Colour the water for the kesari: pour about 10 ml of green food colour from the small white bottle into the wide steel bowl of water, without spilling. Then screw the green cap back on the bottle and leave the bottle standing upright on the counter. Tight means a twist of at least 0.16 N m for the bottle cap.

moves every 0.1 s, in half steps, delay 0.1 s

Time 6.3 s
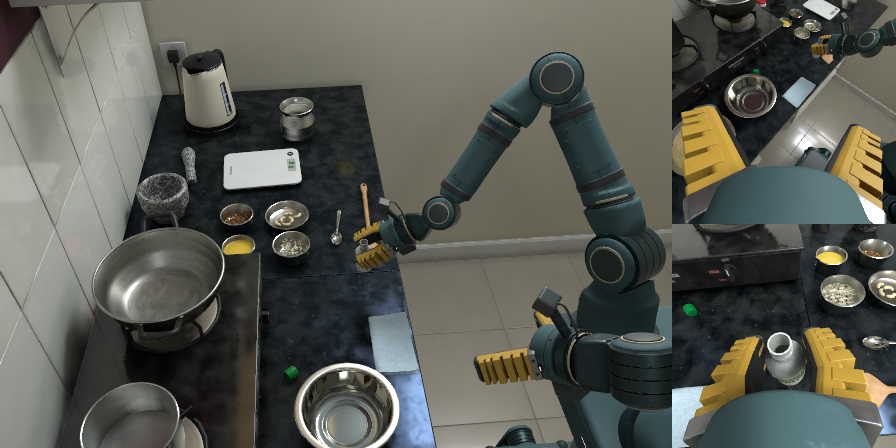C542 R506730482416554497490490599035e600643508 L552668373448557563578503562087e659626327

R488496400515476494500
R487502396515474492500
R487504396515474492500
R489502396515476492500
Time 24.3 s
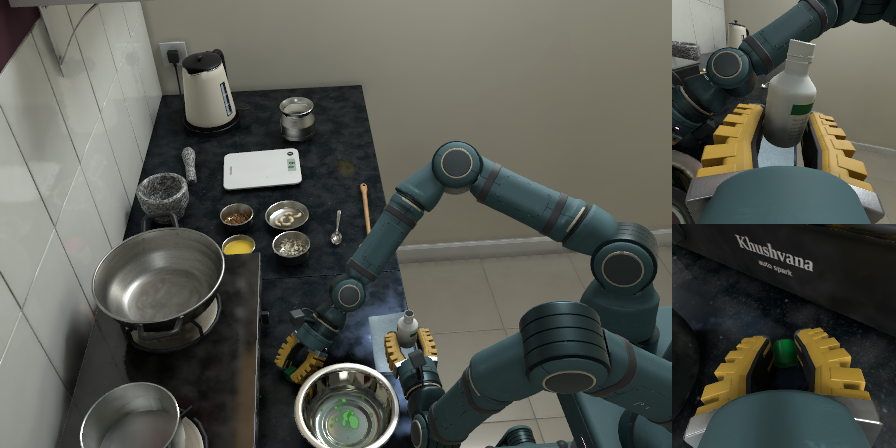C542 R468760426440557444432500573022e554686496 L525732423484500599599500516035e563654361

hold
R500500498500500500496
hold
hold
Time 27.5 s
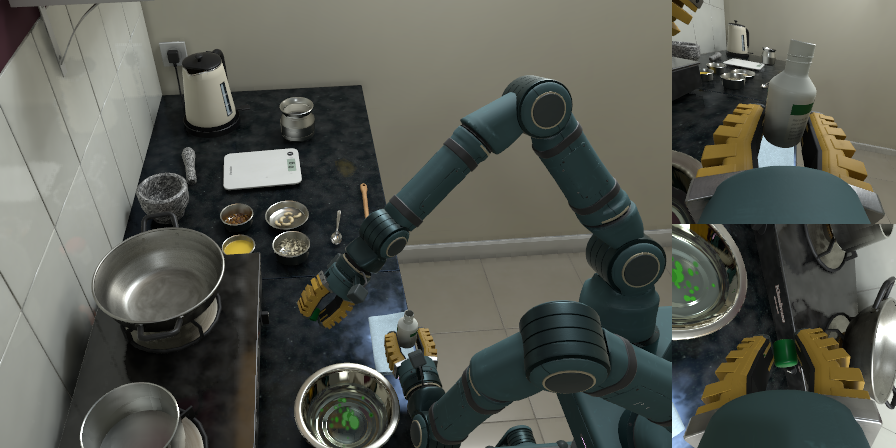C542 R483714425436569467427431496022e580635472 L525732423484500599599500516035e563654361

R520470498529480509500
R524478499529480507500
R528480499530478505500
R530482499530478505500
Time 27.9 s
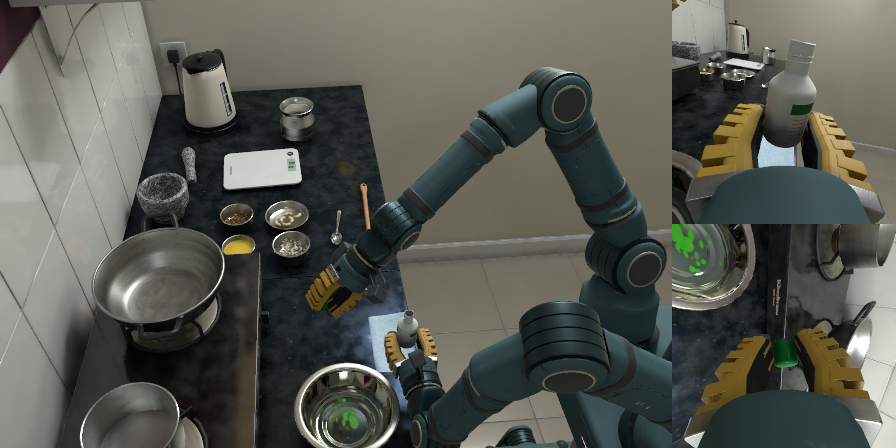C542 R488708425436572473435430471022e586631470 L525732423484500599599500516035e563654361

R530484499532478505500
R530484497532478503500
R530486497530478503500
R530486499530478503500
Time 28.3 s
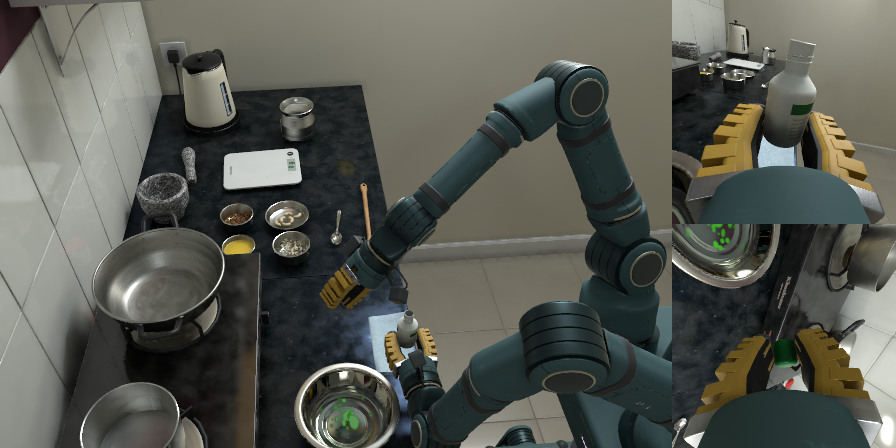C542 R494704425437575479444438445022e591628470 L525732423484500599599500516035e563654361

R530484499530476505500
R532486497530476503500
R534488498530476501500
R534494498528476501500
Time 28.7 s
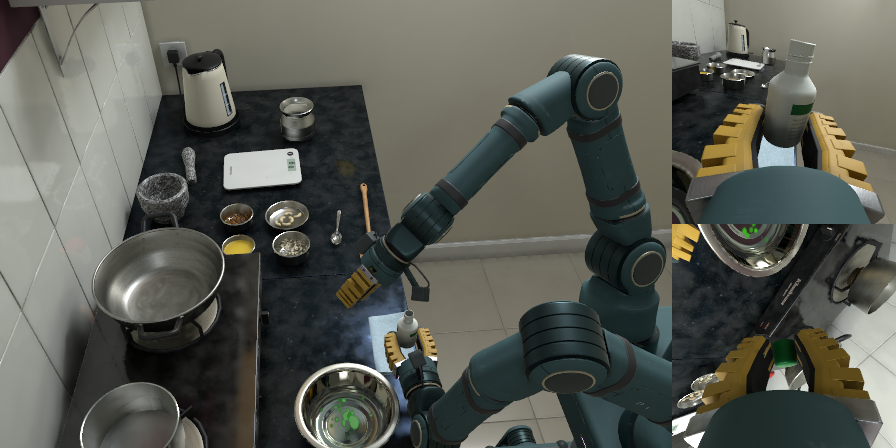C542 R501701425437577485457450425022e596625470 L525732423484500599599500516035e563654361

R534496500528476501500
R534500500528476499500
R534498498528476497500
R534500498528476497500
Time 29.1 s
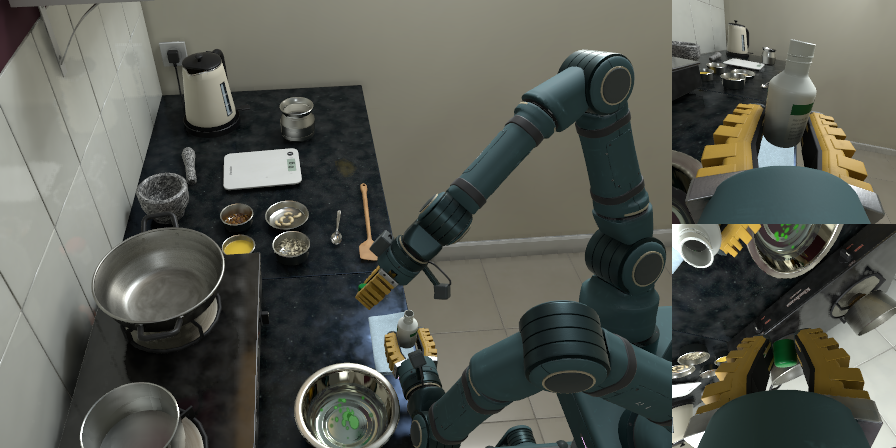C542 R508700425439579490472468410022e601624471 L525732423484500599599500516035e563654361

R536500498528474499500
R540504498528476499500
R551518497526478499500
R557534496522480498500
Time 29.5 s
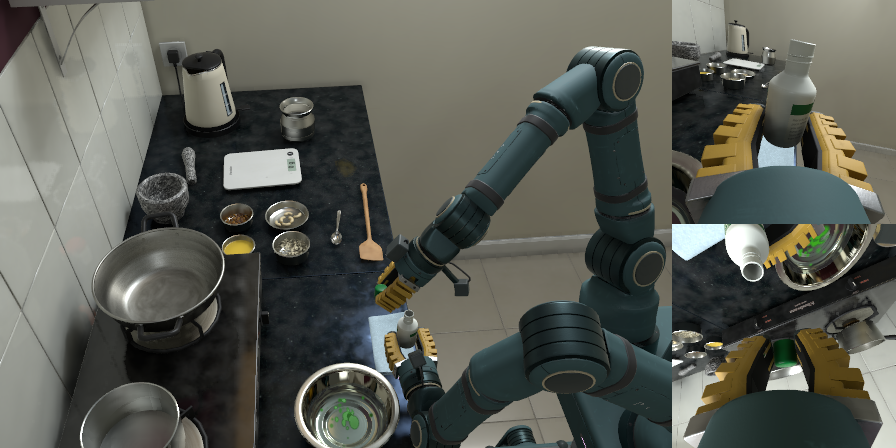C542 R516700424441581496489487401022e605623472 L525732423484500599599500516035e563654361

R555540498514486497500
R544536499508492497500
R526522499504496498500
R508508499
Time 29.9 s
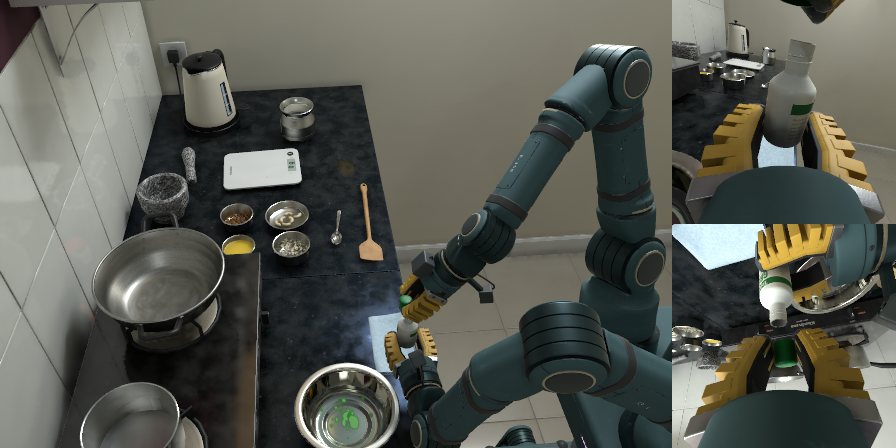C542 R527707424443582500499499400022e607622472 L525732423484500599599500516035e563654361

hold
hold
R500504502
R502508504
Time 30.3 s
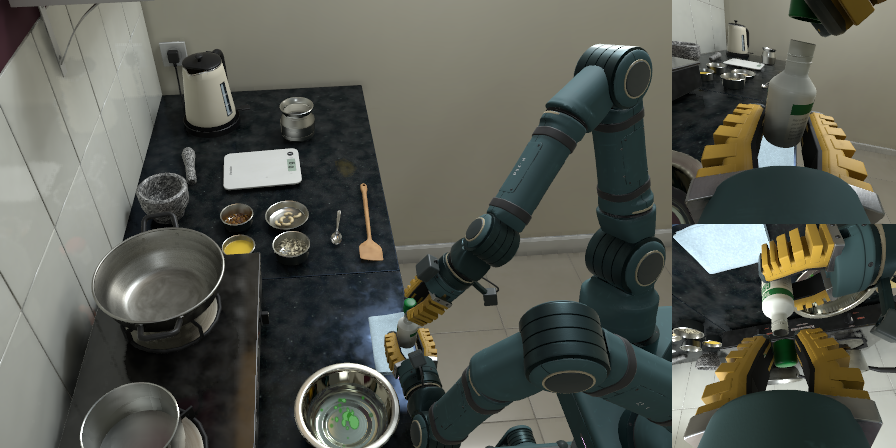C542 R528708424443582500500500400022e608622472 L525732423484500599599500516035e563654361

R502510504
R502510502
R500512500
R500514500
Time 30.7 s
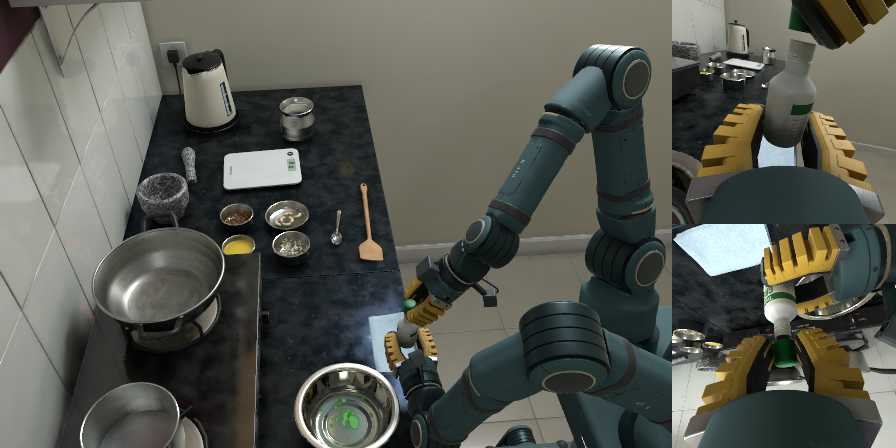C542 R528710424443582500500500400022e607622472 L525732423484500599599500516035e563654361

R500516500
R500516500
R500514500
R500512500
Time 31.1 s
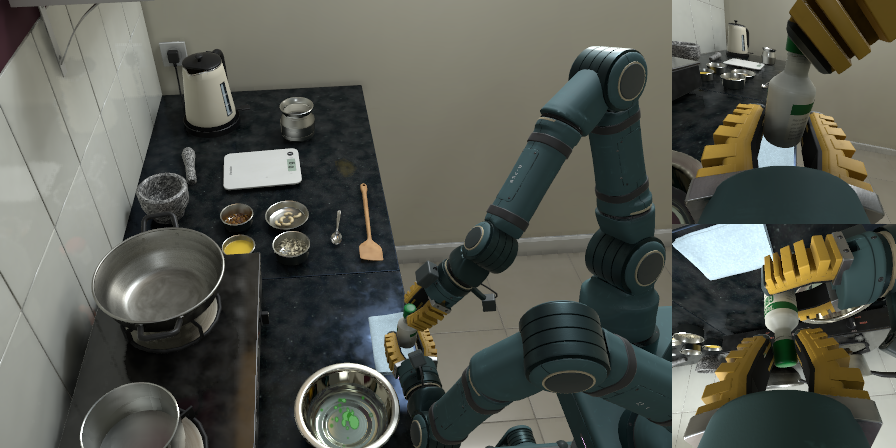C542 R528713424443582500500500400022e605622471 L525732423484500599599500516035e563654361

R500508500
R500506500
hold
hold
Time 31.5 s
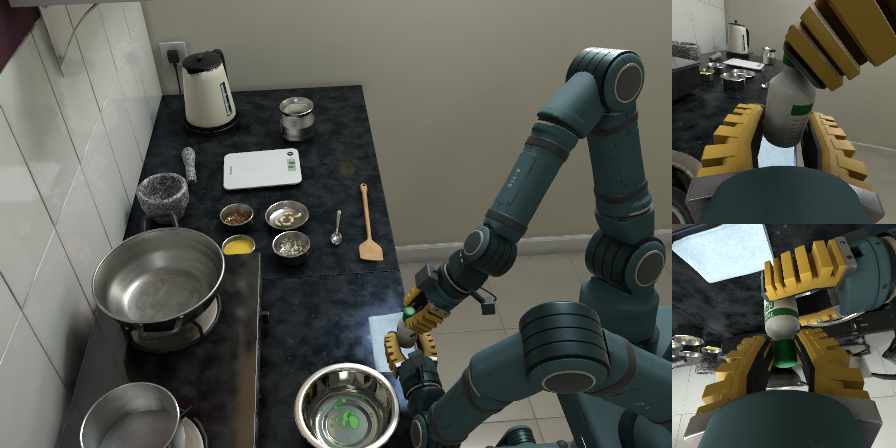C542 R528715424443582500500500400022e604623470 L525732423484500599599500516035e563654361

hold
R500500500500500500517
hold
hold
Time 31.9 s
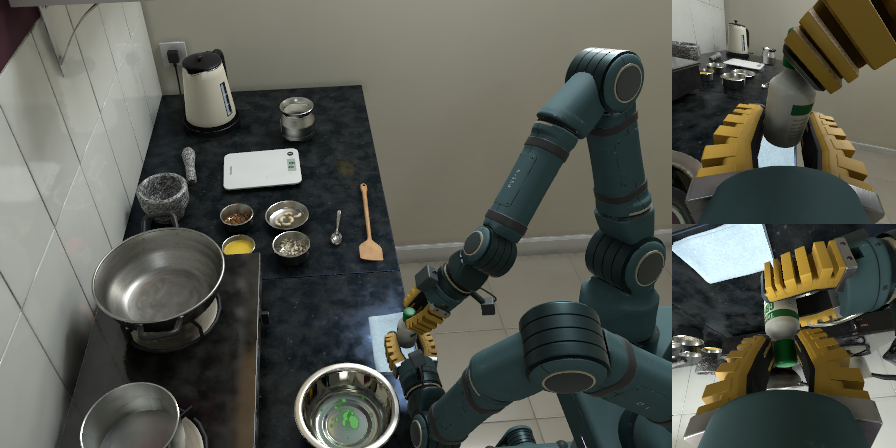C542 R528715424443582500500500400022e604623470 L525732423484500599599500516035e563654361

hold
hold
hold
R500500502499500492500
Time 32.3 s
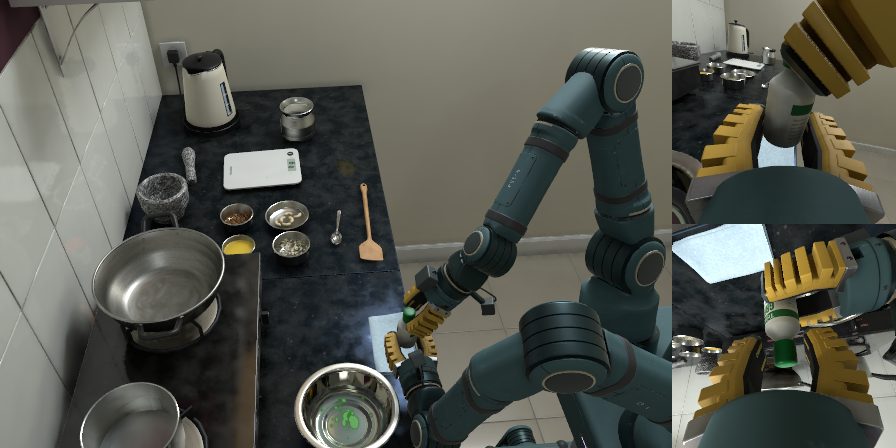C542 R528715424443582500500500400039e604623470 L525732423484500599599500516035e563654361

R498500502500500480500
R494498501501500470500
R494498499500500466500
R494498499500500466500
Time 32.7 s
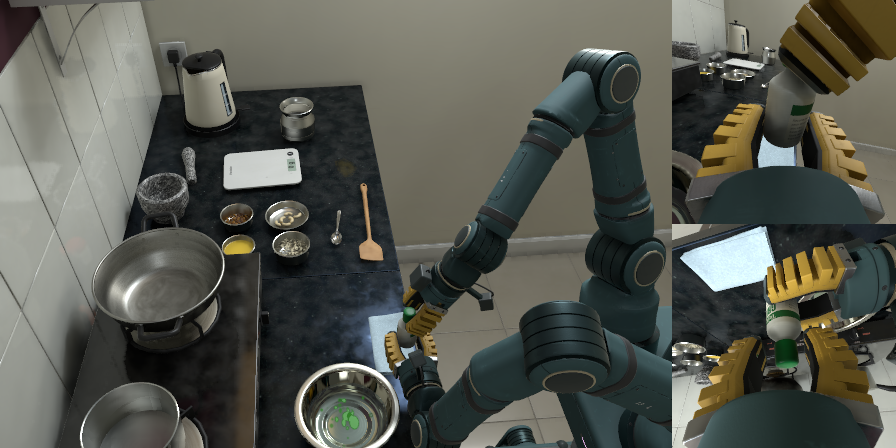C542 R527715425453588500500500400039e602623471 L525732423484500599599500516035e563654361

R494500499500500466500
R494500499500500466500
R494500499500500466500
R496498500500500466500
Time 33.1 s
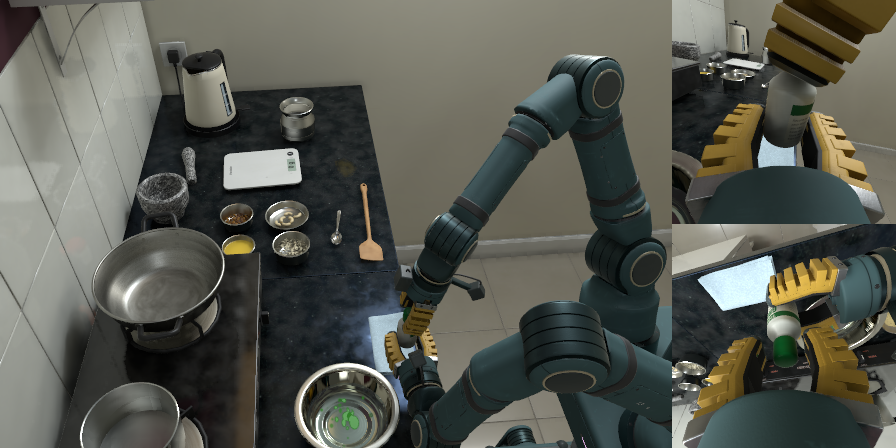C542 R526715424476597500500500400039e595626470 L525732423484500599599500516035e563654361

R496498500499500468500
R496498500501476474500
R498500500501434488500
R500500500500404498500
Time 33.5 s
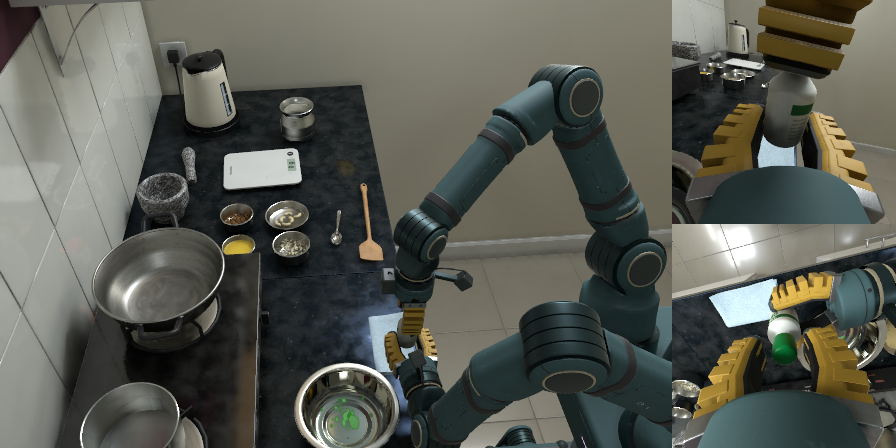C542 R525714424499600499506499400039e588629469 L525732423484500599599500516035e563654361

R502502500500394500500
R500500500500392500500e490512519
R498500500500390502500
R500500502500392502500
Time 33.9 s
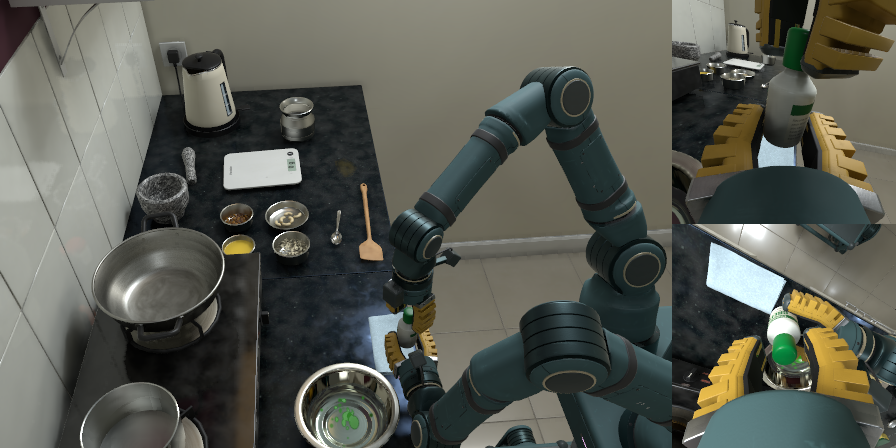C542 R525714424501600499571499430039e586632473 L525732423484500599599500516035e563654361

R502500500500392500500
R500500500500392500500
R498502500500392500500
R500502500500392502500
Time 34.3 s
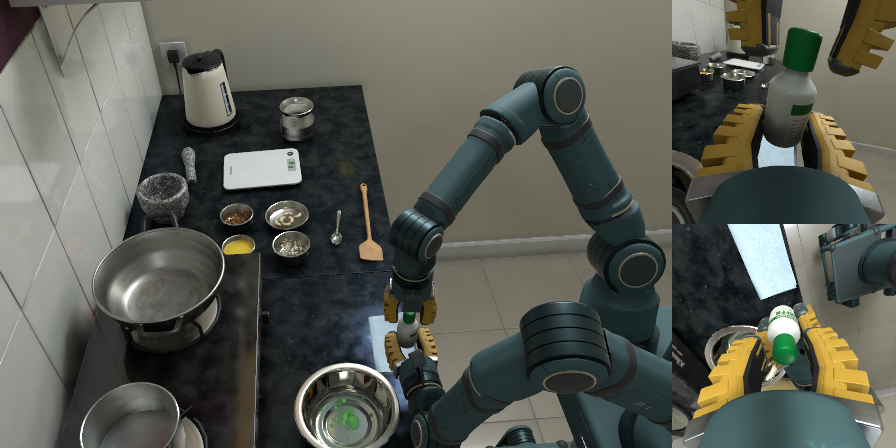C542 R525714424501600499600499500039e584633476 L525732423484500599599500516035e563654361

R502500500500390502500
R500498500500392500500e490516521
R500500500500392500500
R498502500500390500500
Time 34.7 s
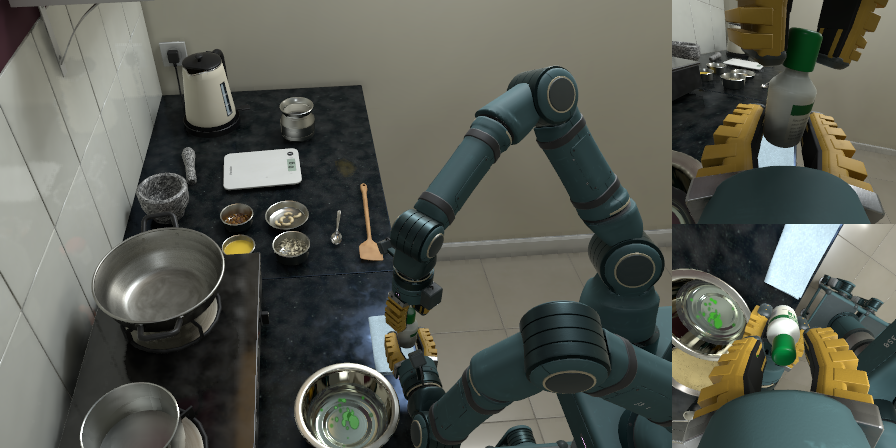C542 R525714424500600500571500570039e582636479 L525732423484500599599500516035e563654361

R500500500500392500500
R500500500500392500500
R500500500500392500500
R500500500498414500500
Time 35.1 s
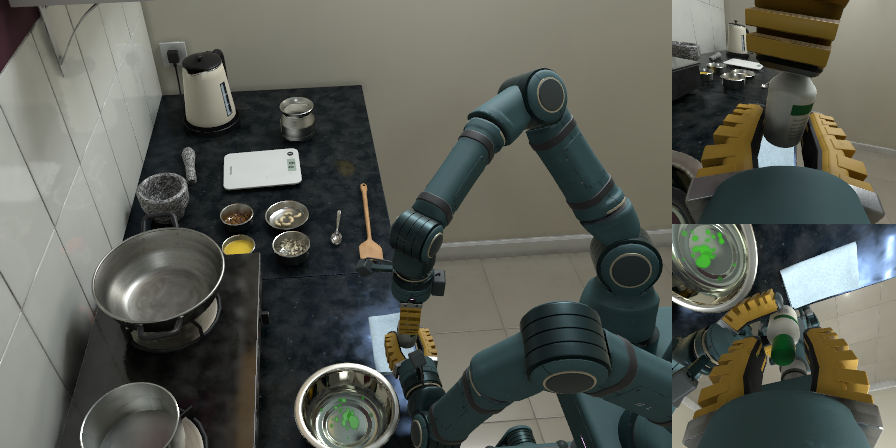C542 R525714424500600500500500600039e580639483 L525732423484500599599500516035e564654361

R500500500498458500500
R500500500500488500500
hold
R500500500500502500461
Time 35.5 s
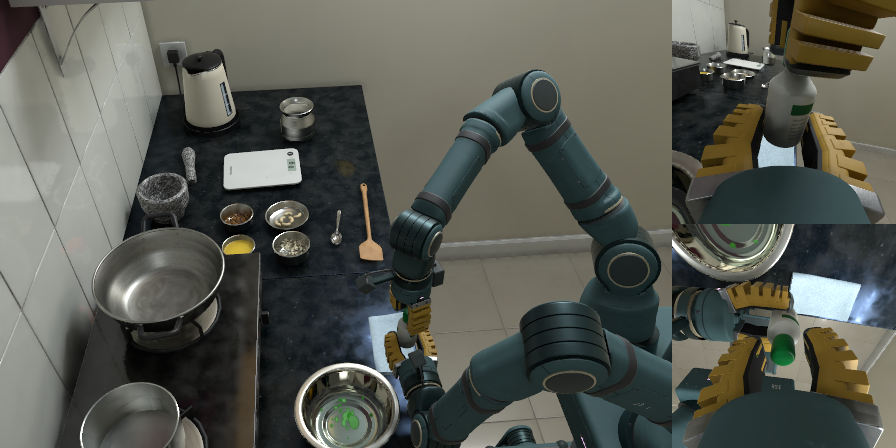C542 R525714424500600499462501592039e579641485 L525732423484500599599500516035e564654361

hold
R500500500500500500500
hold
hold
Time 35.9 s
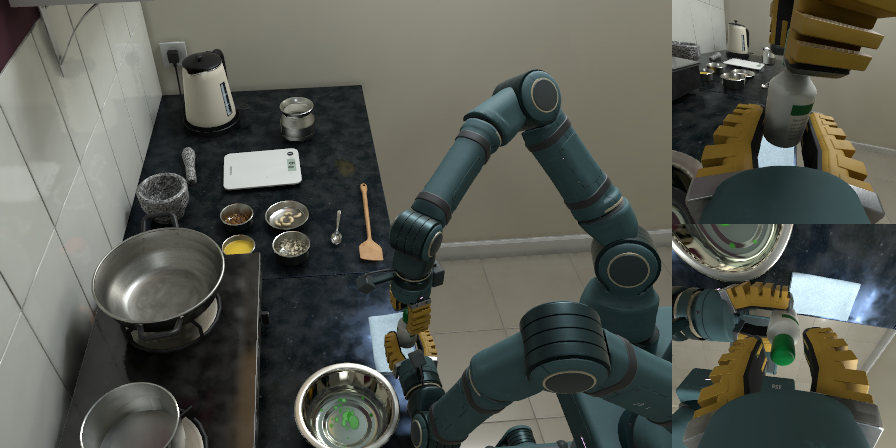C542 R525714424500600499462501593032e579641485 L525732423484500599599500516035e564654361

hold
R500502500500518500500 L500498500500498500500
R500502500500550500500 L500498500500494500500
R502502500500578500500 L500498500500492500500
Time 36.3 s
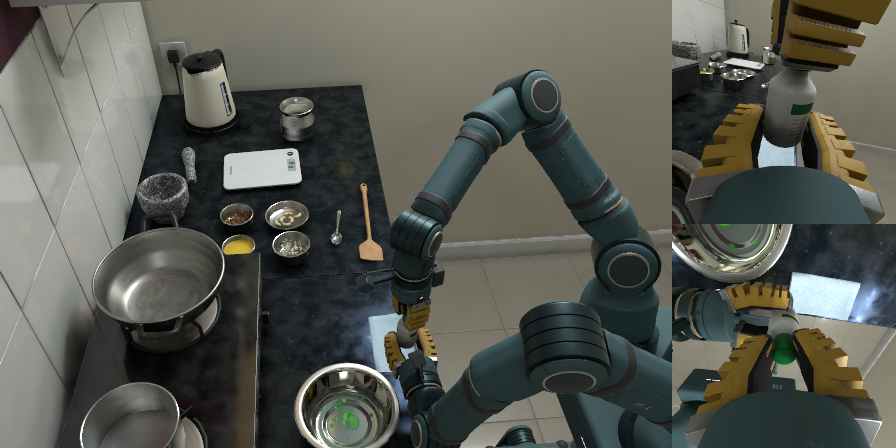C542 R525714424500600500466501594017e579641485 L525732423483500599599500517035e564654361

R502502500500598500500 L502500500500490500500
R500502500500606500500e507486487 L500498500500488500500
R500502500500608500500 L500498500500488500500
R500502500500608500500 L500498500500488500500
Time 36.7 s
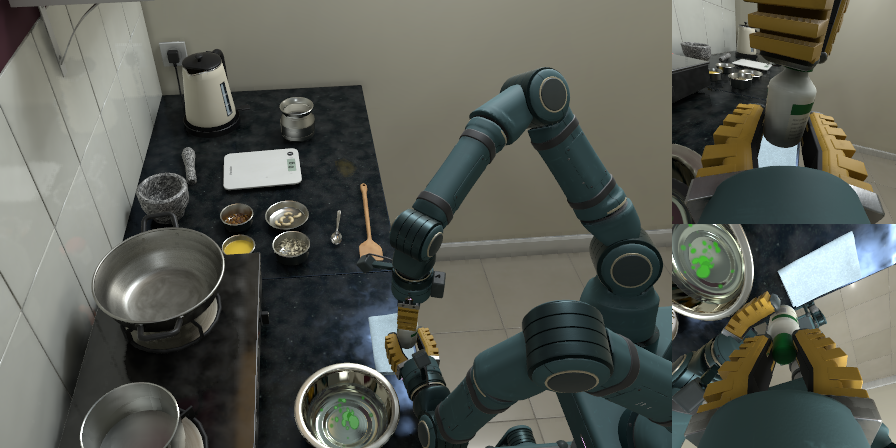C542 R525714424500600499531501595017e581638482 L525732423476500597597500524035e564653361

R500502500502608500500 L500500500500488500500
R500502500502612498500 L500498500500488500500
R500502500500612498500 L500500500500488500500
R500502500500610500500 L500498502500488500500
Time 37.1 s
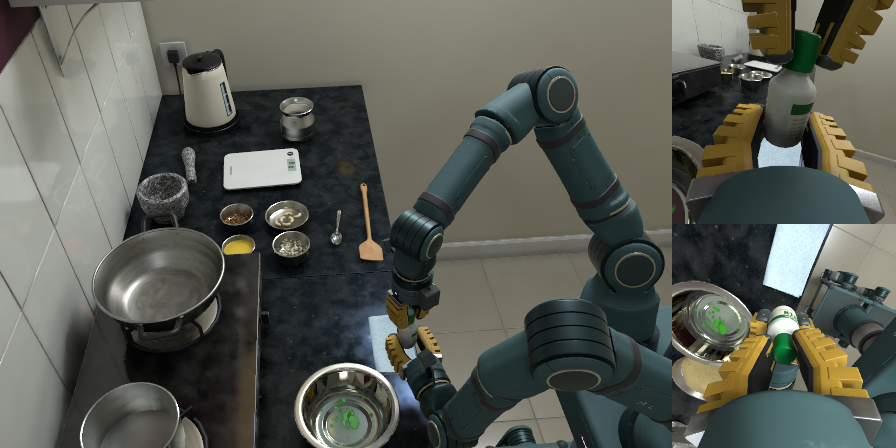C542 R525714424500600500589500545017e583635478 L525732423468500595595500532035e565653361

R500502500500610500500 L500500502498488500500
R500502498500608500500 L500498500498488500500
R500502498500610500500 L500500500500488500500
R500502500502610498500 L502500502500488500500
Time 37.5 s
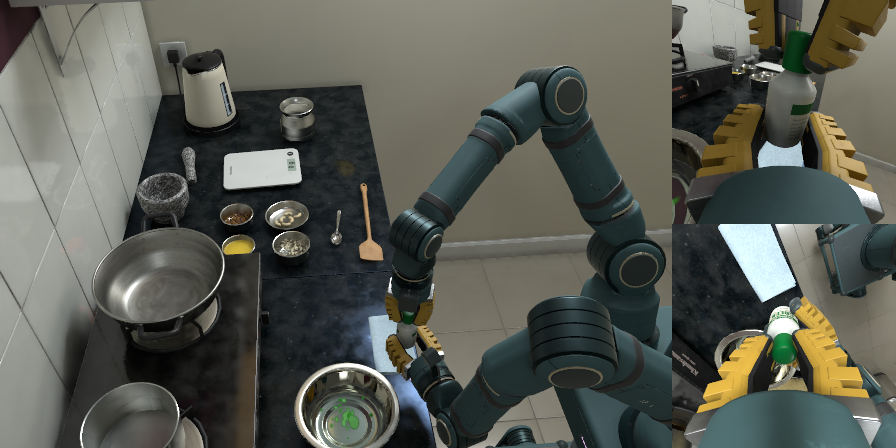C542 R525715424500600499595500468017e585632474 L525732423460500592592500540035e565652361

R500502500500608498500 L502500502500488500500
R500502500500610500500 L500498500500488500500
R500502500500612500500 L500498500498488502500
R500502500500610500500 L500498500498488500500
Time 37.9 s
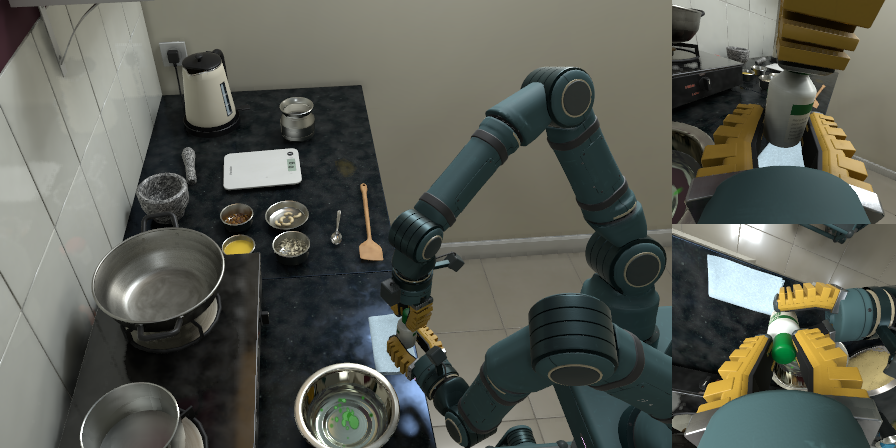C542 R525715424500600499544499410017e587630471 L525732423452500588588499548035e566651362

R500502500500610500500e503496490 L500500500500488500500
R500502500500608500500 L500500500500488500500
R500504500500608498500 L500500500500488500500
R500502500500610498500 L500498500500488500500
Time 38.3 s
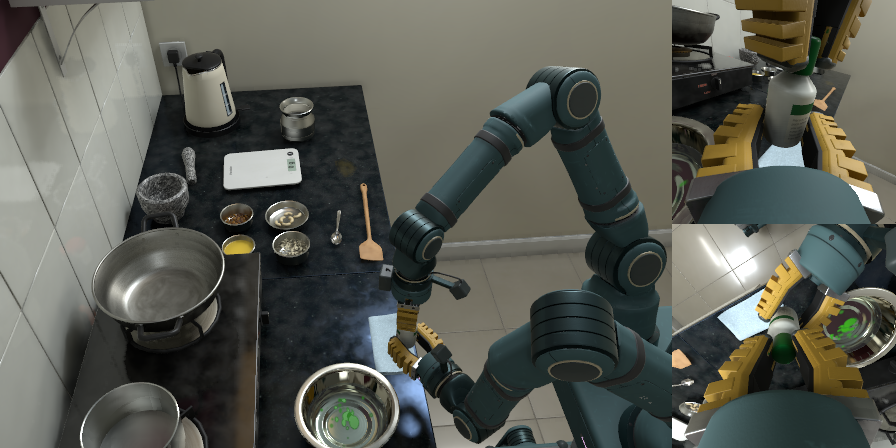C542 R525715424500600499467499406016e588629468 L525732423445500583583500555035e566651363

R500502500502608500500 L500500500500488500500
R500502500502610500500 L500500500500488500500
R502502500500608500500 L500500500500488500500
R500502500500610500500 L500498500500488500500
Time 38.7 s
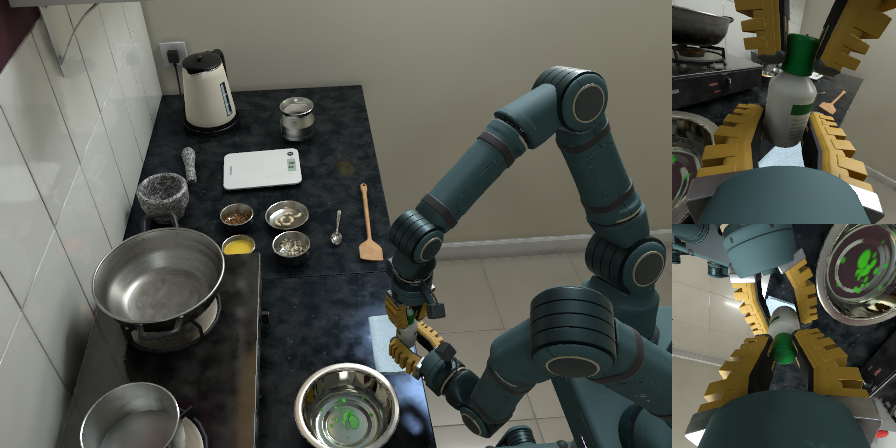C542 R525715424500600500410500457016e589628465 L525732423438500578578500562035e566651364

R500502500500608498500 L500498500500488500500
R500502500500604498500 L500500500500490500500
R500502500500590500500 L500500500500490500500
R500502500500578500500 L500500500498490500500
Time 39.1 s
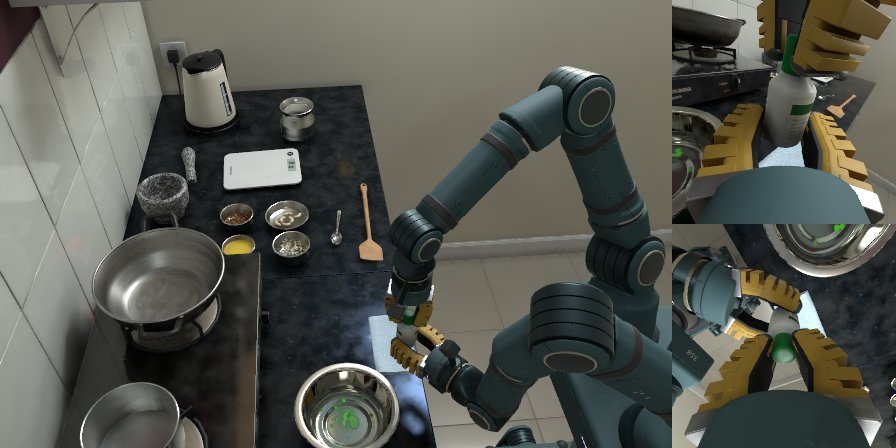C542 R525715424501600499406501533016e590627461 L525732423432500573573499568035e566651366

R502502500500562500500 L500498500498492500500
R500502500502544500500 L498498500500494500500
R500502502
hold
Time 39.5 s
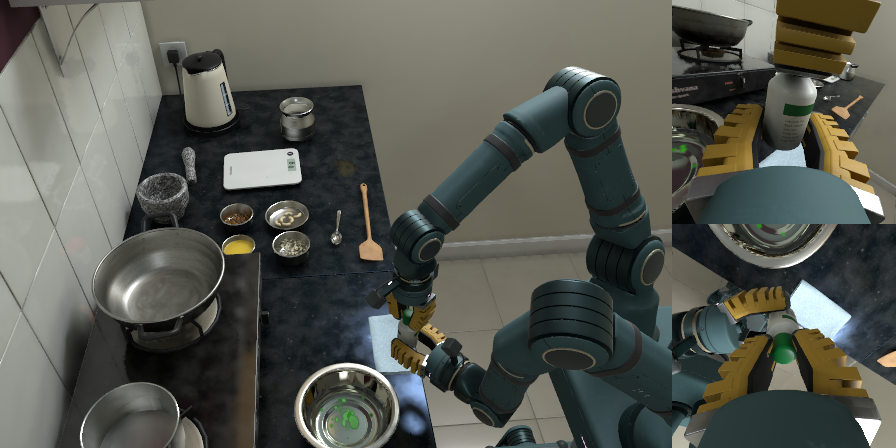C542 R525715424500600499430501571016e591626459 L525732424428501570570500572035e566650367

R500502502500502500500
hold
hold
hold
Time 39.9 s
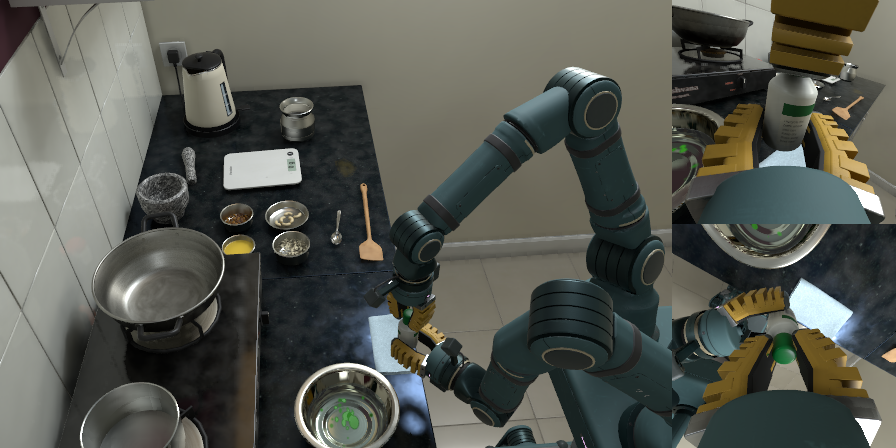C542 R525715424500600499431501573017e591626459 L525732424428501570570500572035e566650367

hold
hold
L500498498
hold
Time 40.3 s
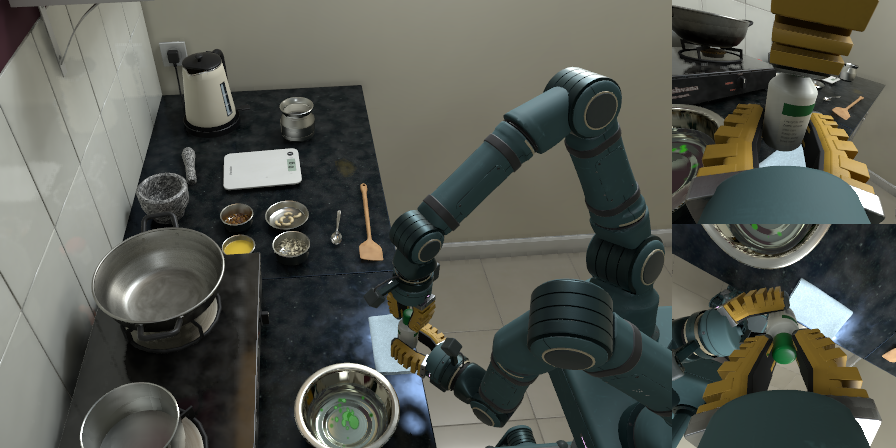C542 R525715424500600499431501573017e591626459 L525732424428500570570500572035e566650367

hold
hold
L500498500500498500533
hold
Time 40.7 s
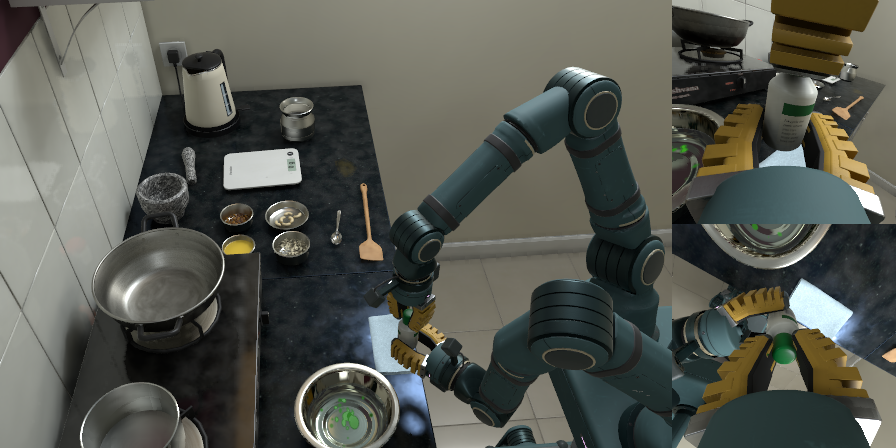C542 R525715424500600499431501573017e591626459 L525732423428501570570500572035e566650367

hold
hold
hold
hold
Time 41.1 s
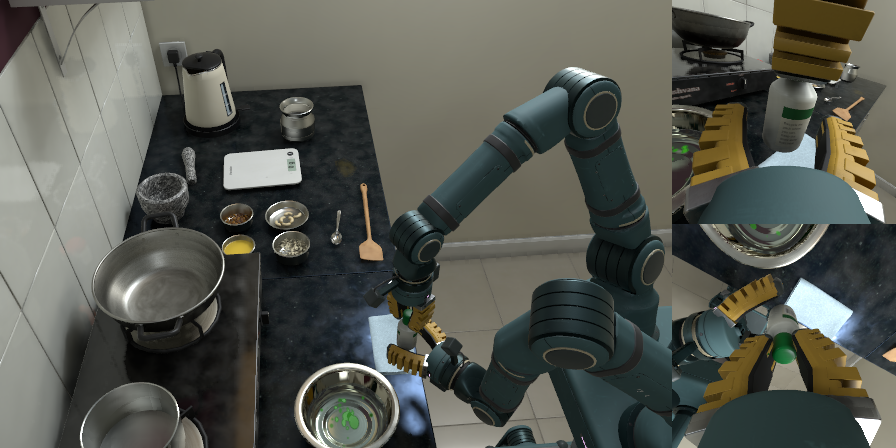C542 R525716424500600499432501573016e591626458 L525731423428500569569500572067e567650367

L511500489e504498502
L531500471
R489498509 L549496453498504500500
R469498523 L559490440496512498500
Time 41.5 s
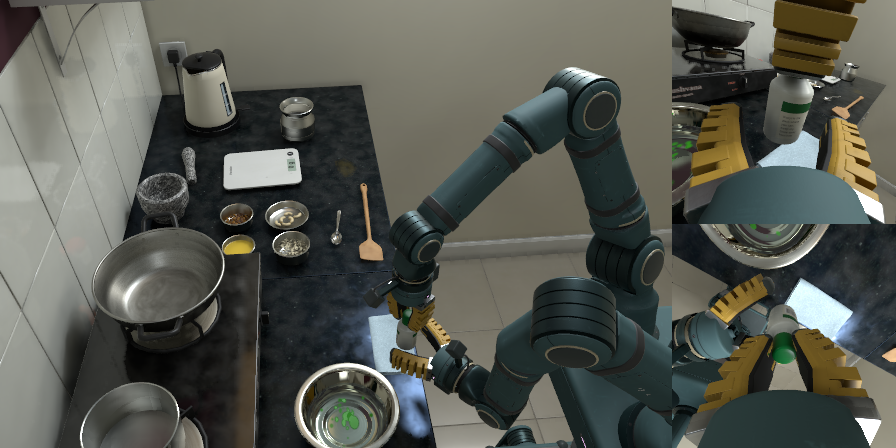C542 R525716424500600499432501573016e591626458 L528731421428501569569500572067e567649366

R448500539 L557480440494524497500
R432500549 L546474449492532495500
R424500556e457528511 L537472456491536493500
R419500562 L537470458489538493500
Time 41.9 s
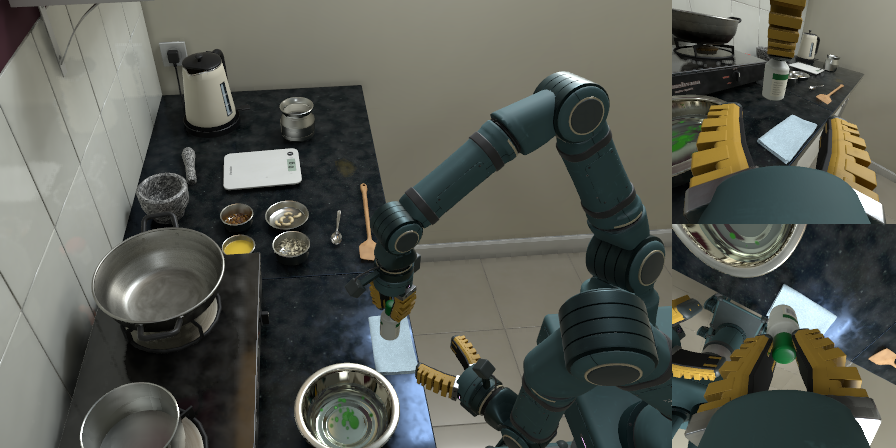C542 R516715431500600499432501573016e586629459 L539728409438505579579501562067e574643355

R419506562 L532470459488538495500
R421512560 L530472461490534495500
R430532553 L526478467492530495500
R443562542502500502500 L519484474492524495500
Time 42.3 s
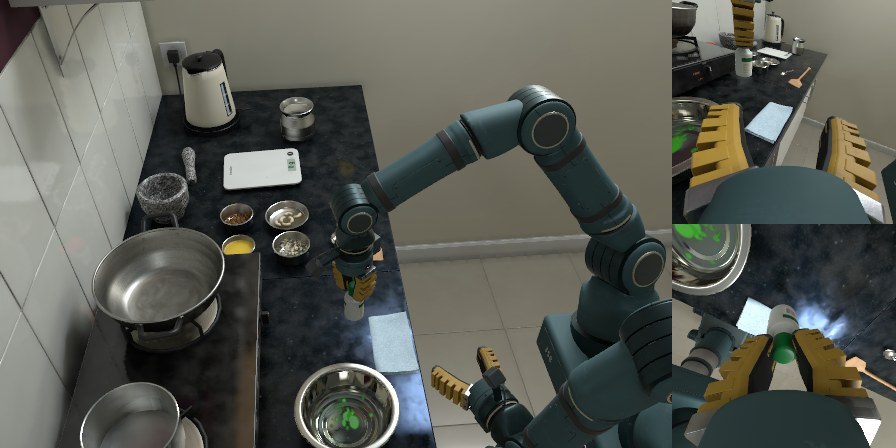C542 R499716444501600499432501573016e575637461 L547722401461513591592501539067e587634344

R452584535 L512490483494516497500
R461588530
R467584525
R478576516
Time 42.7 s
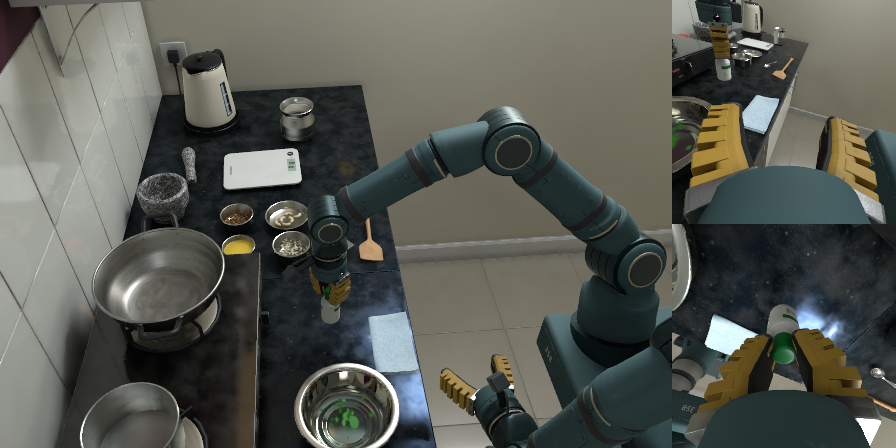C542 R488732452500600500432500573016e564647461 L550719397472517594596500528067e592632341

R489562509 L500498500
R496544504
R500526500
hold
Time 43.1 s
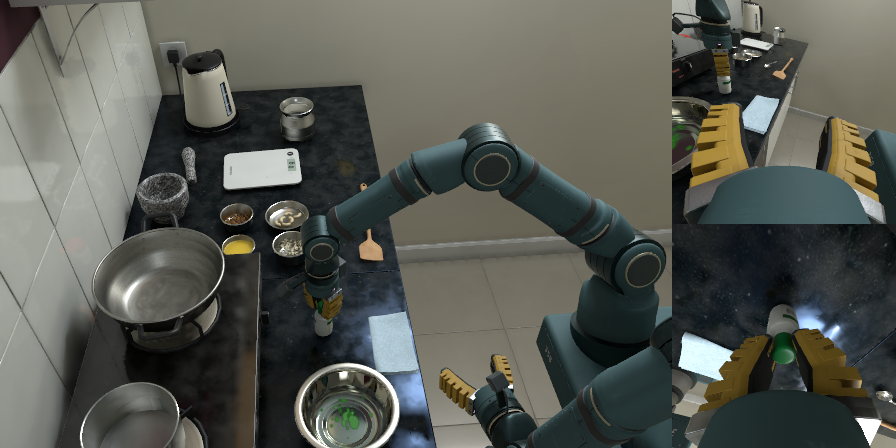C542 R485745455500600500432500573016e558654461 L550719397472517594596500528067e592632341

R502504500
hold
hold
R500504500
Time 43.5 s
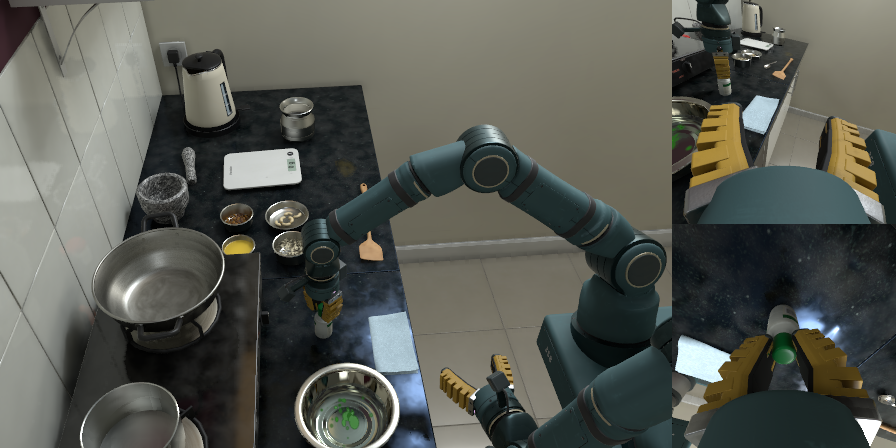C542 R485746455499600500432500573016e558655461 L550719397472517594596500528067e592632341

hold
L500502502
hold
hold
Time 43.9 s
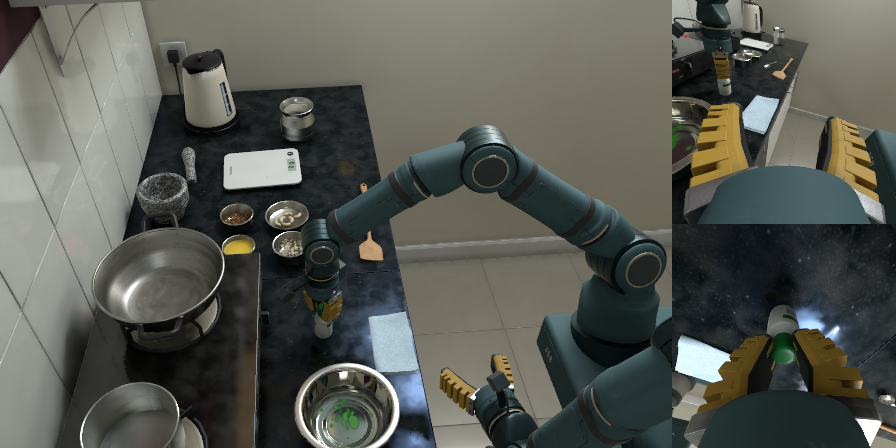C542 R485746455500600500432500573016e558655461 L550719397472517594596500528067e592632341

hold
R502504500500500500540
R502504500500500500540
R500504500500500498540
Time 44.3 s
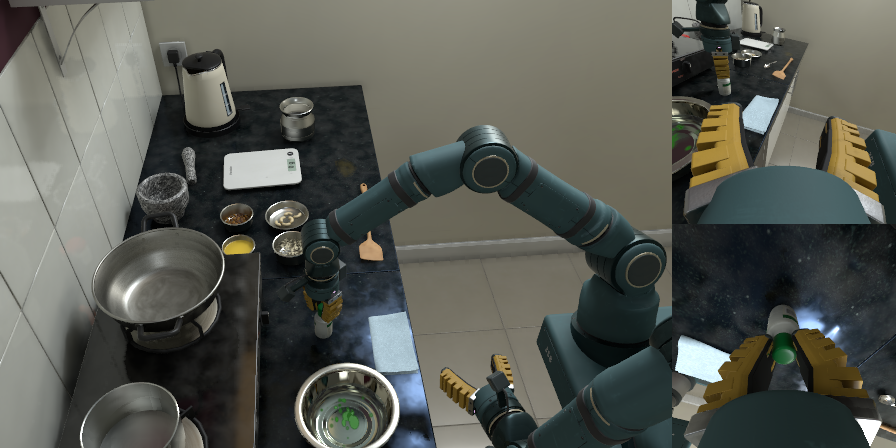C542 R485746455499600500431500573016e558655461 L550719397472517594596500528067e592632341

R500504500500500498540
R502504500500500500540
R502500500500500500529
hold
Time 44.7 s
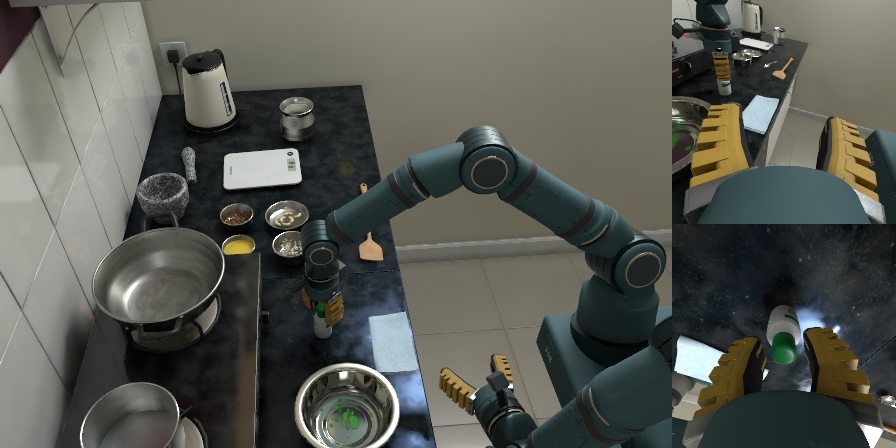C542 R485747455500600500431500573051e558655461 L550719397472517594596500528067e592632341

hold
R498486500
R500460500
R506436499499500506500
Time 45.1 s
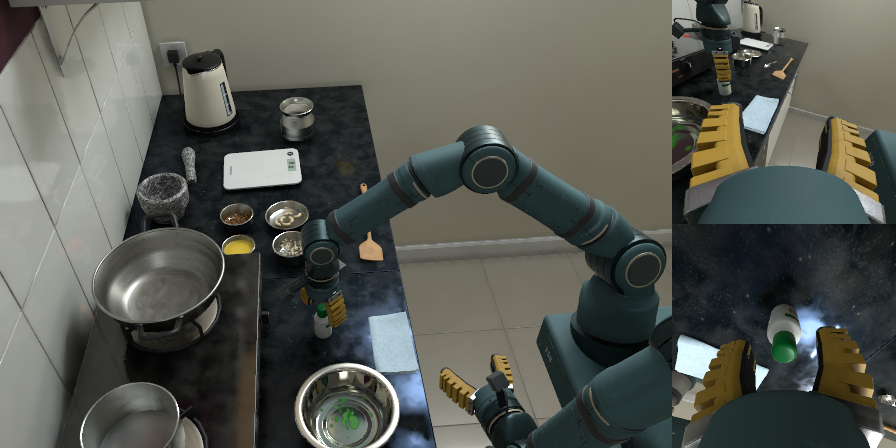C542 R485746455500600500431500573057e558655461 L550719397472517594596500528067e592632341

R514424499501500514500e547446515
R524426501499500524500
R530440501501500532500
R534454500500500534500
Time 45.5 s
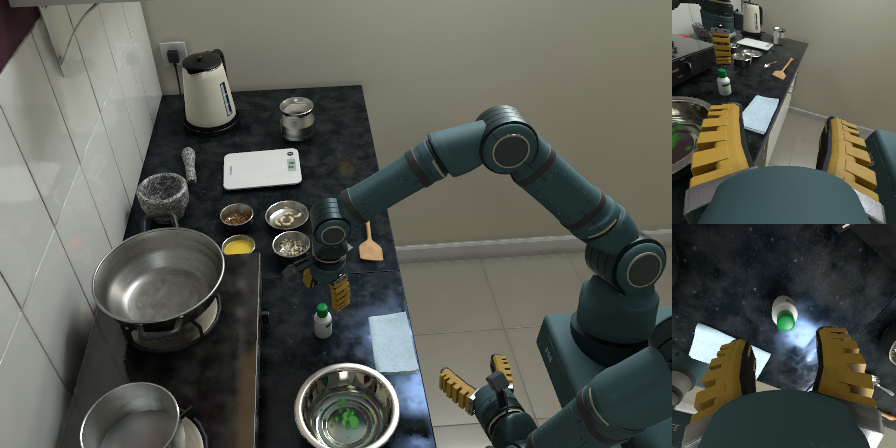C542 R487731455490600500432493573057e567644463 L550719397472517595596500528067e592632341

R534456498500500536500
R532460499501500532500
R528466499501500528500 L500500500
R520478500500500518500
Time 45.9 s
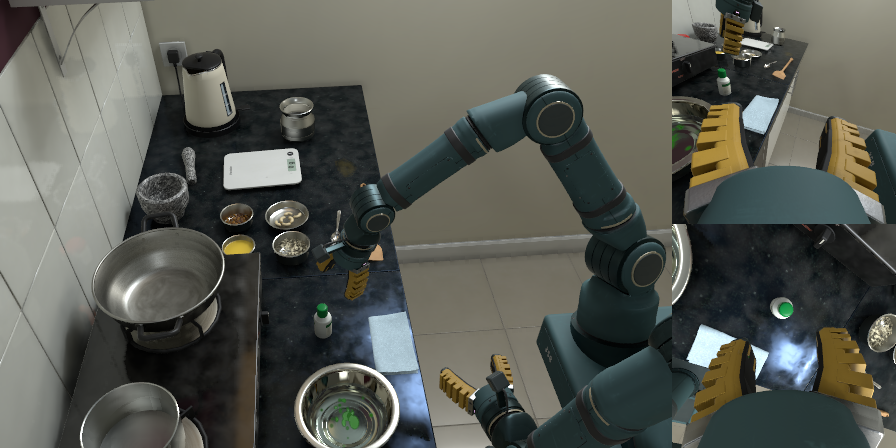C542 R495722454466594500436476573057e583632465 L550719397472517595596500528067e592632341

R508492499499500508500
hold
hold
hold
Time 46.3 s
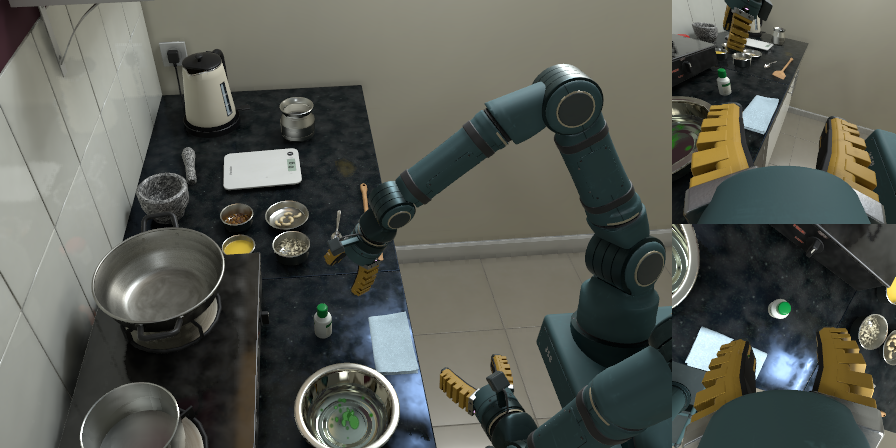C542 R497719454458591500438471573057e588629466 L550719397472517594596500528067e592632341

hold
hold
hold
hold
